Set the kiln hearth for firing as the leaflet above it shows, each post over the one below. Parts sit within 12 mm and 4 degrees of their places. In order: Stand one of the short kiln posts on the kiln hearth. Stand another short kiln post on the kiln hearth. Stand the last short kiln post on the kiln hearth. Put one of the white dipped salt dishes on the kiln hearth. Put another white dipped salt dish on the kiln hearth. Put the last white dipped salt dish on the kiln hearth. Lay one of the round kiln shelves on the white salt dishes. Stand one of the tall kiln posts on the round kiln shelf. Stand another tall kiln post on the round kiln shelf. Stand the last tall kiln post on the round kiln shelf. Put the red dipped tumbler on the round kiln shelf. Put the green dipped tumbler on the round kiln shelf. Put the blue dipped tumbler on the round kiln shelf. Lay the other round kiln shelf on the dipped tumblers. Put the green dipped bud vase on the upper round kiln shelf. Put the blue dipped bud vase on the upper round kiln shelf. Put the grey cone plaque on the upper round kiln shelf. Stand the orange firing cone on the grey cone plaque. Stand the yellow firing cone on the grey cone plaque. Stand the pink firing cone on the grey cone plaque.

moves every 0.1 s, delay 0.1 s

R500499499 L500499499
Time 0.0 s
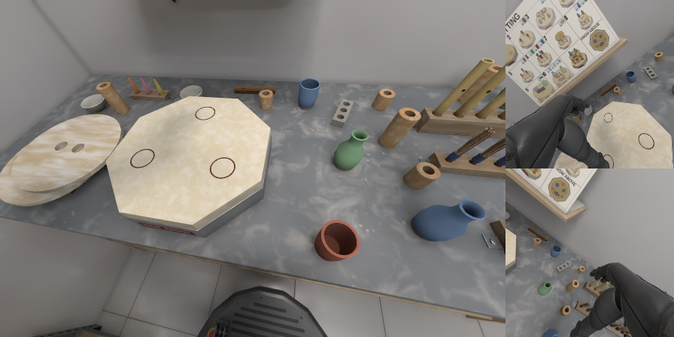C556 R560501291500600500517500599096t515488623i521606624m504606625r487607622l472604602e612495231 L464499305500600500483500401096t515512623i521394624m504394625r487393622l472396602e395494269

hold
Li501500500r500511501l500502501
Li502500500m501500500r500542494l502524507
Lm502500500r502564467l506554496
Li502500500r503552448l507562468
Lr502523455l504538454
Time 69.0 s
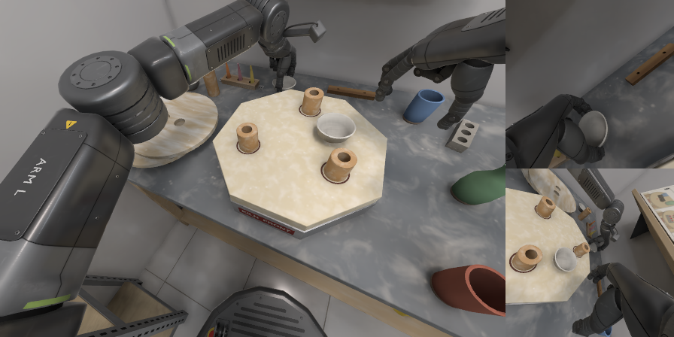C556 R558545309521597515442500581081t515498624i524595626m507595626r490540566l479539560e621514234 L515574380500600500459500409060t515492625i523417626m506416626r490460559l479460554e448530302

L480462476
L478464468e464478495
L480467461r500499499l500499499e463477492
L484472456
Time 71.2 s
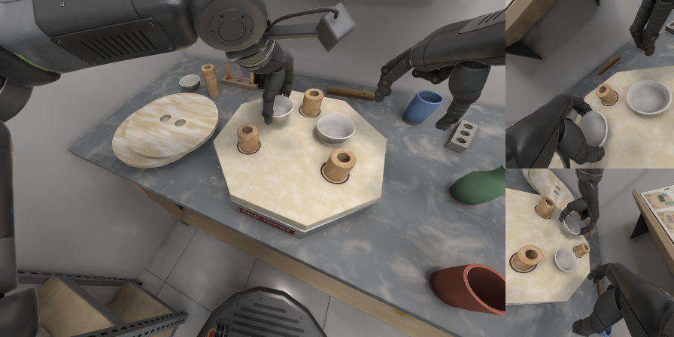C556 R558545310521597515442500581081t515498624i524595626m507595626r490540566l479539560e621514234 L505555328500600500459500409060t515492625i523417626m506416626r490458556l478458551e416513294

hold
hold
L499503500
L498507501
L498510501
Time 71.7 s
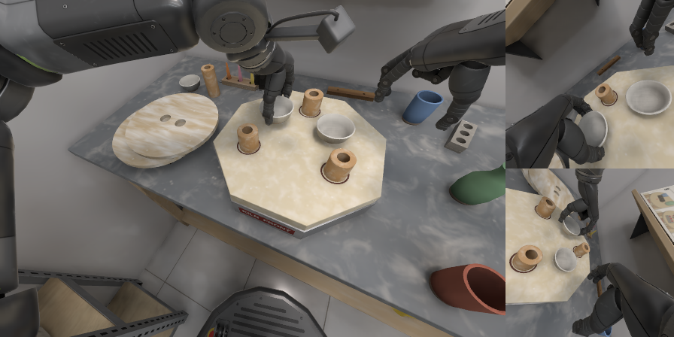C556 R558545310521597515442500581081t515498624i524595626m507595626r490540566l479539560e621514234 L505556328500600500459500409060t515492625i523417626m506416626r490458556l478458551e416513294

L498508501
L499505499
hold
hold
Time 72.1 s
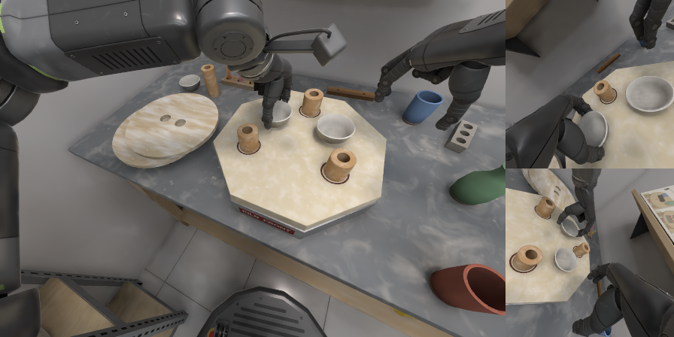C556 R558545310521597515442500581081t515498624i524595626m507595626r490540566l479539560e621514234 L505559328501600500459500409060t515492625i523417626m506417625r490458556l478458551e415515294

L499501499500500500500
hold
Lt500494500i500503500m500504500
Lt500501500i500500501m500500501
Li500499500m500499500
Lt500502500i500498500m500498500
Lt500502500i500498499m500498499
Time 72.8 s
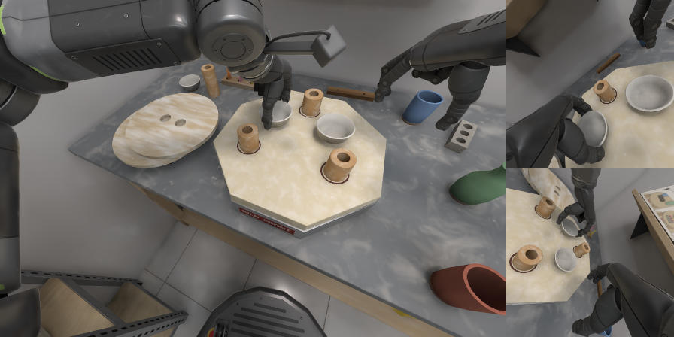C556 R558545310521597515442500581081t515498624i524595626m507595626r490540566l479539560e621514234 L505559328501600500459500409062t515493625i524416626m506416626r490458556l478458551e415516295

Lt500503500i500497500m500497500
Lt500508500i500491500m500491500r500501504l501502502
Lt500513500i500487500m500486500l500501503
Li500490500r501502504l501502506
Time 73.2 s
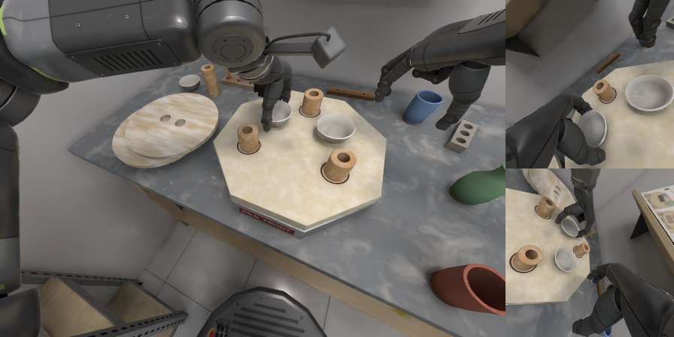C556 R558545310521597515442500581081t515498624i524595626m507595626r490540566l479539560e621514234 L505560328501600500459500409070t515497625i524412626m506411626r490458557l478459552e415516294

Li500493499r500501505
Li500497500l500500503
Lm500499500r500499503l500500502
Lr500500502l500500502
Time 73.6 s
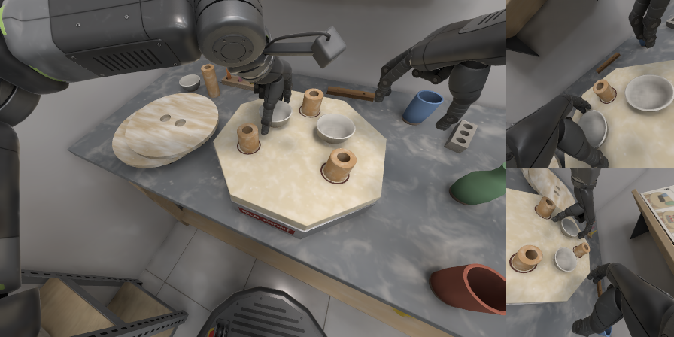C556 R558545310521597515442500581081t515498624i524595626m507595626r490540566l479539560e621514234 L505560328501600500459500409092t515507624i524400625m506400625r490460563l479461557e415516294

Lr500500502
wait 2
L500494499
L500485499
L496476503500499500500
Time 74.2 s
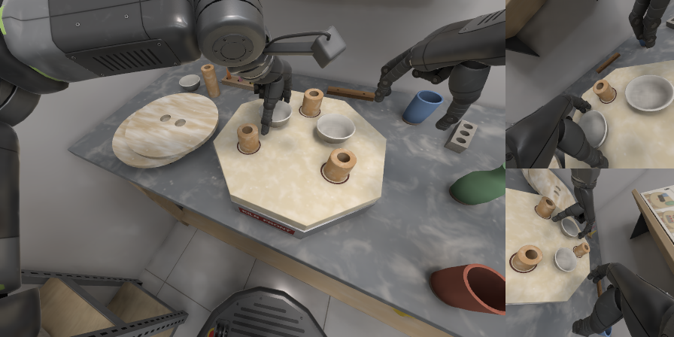C556 R558545310521597515442500581081t515498624i524595626m507595626r490540566l479539560e621514234 L505559328500600500459500409093t515507624i524399626m506399626r490460566l478461559e415515294

L488472509500496500500
L477476519500493500500e490492493
L467484529500492500500e485497493
L461492537500492500500
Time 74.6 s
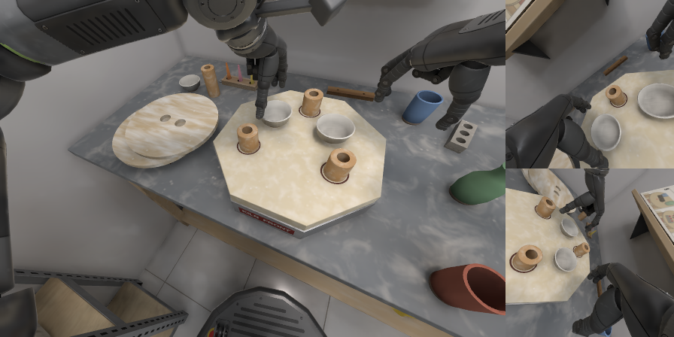C556 R558545310521597515442500581081t515498624i524595626m507595626r490540566l479539560e621514234 L501550332500600500463500407093t515507624i524399626m506399626r490460566l478461559e414512293

L459497541500492500500
L459499543500492500500
L460500542501492500500
L461501542501492500500e494506500
